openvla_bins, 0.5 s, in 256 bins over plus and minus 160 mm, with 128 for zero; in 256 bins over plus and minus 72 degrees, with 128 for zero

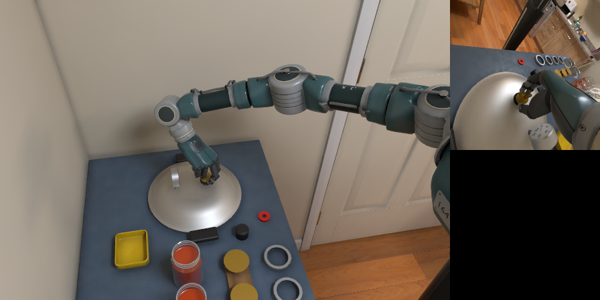R -57 72 1152, -1 72 69, 79 43 -43, 22, tips 13 28 124, 24 65 126, 6 66 125, -10 43 56, -22 42 51. Base. Camera 944, 0 -71 -70

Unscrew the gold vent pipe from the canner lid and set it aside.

127 127 128 128 202 200 91 127 119 129 128 137 128 128 135 128 128 127 129 128 127 129 128 128 128
